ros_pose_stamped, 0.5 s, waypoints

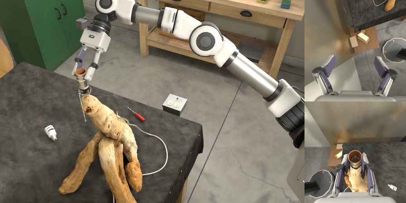R 690 -504 691, 55 58 -59, 72 -69 0, 32. L 585 235 696, 39 -19 -90, -85 -45 -27, 96. Camera 710 244 1282, -21 -68 -70, -95 31 -1
right_pose: {position: {x: 0.6899, y: -0.5039, z: 0.6909}, orientation: {x: -0.820, y: -0.352, z: -0.414, w: 0.178}}
right_gripper: {position: 0.0316}
left_pose: {position: {x: 0.5846, y: 0.2351, z: 0.6960}, orientation: {x: -0.823, y: 0.522, z: -0.221, w: 0.022}}
left_gripper: {position: 0.0960}

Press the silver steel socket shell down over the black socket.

right_pose: {position: {x: 0.6902, y: -0.5041, z: 0.6712}, orientation: {x: -0.823, y: -0.364, z: -0.400, w: 0.176}}
right_gripper: {position: 0.0001}
left_pose: {position: {x: 0.5853, y: 0.2356, z: 0.6957}, orientation: {x: -0.824, y: 0.522, z: -0.221, w: 0.022}}
